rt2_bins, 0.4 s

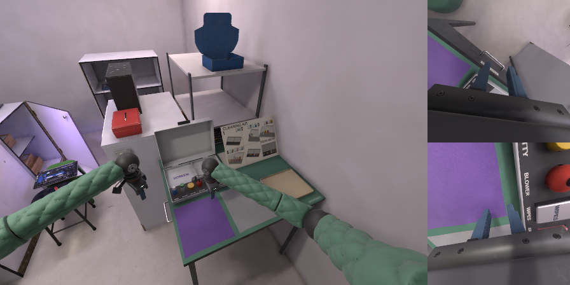R 728 -102 41, -3 0 -100, 98 22 -3, 32. L 694 242 161, -1 0 -100, 74 67 0, 32. Base. Head -10 37. Camera 149 -13 853, 78 -14 -61, -17 -98 0

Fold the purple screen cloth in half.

0 130 129 113 128 128 128 181 125 65 86 128 130 69 181 128 128 128 128 128
